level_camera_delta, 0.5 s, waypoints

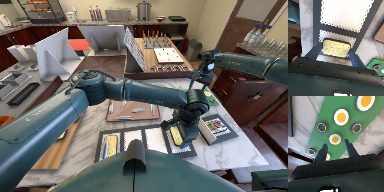R 314 414 462, 0 100 0, -76 1 65, 54. L 148 427 191, 1 100 -1, -14 1 99, 85. Base. Camera 468, 0 71 71, 100 0 0

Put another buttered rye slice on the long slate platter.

R501500499500499500500 L500516500500500500517 B500500500
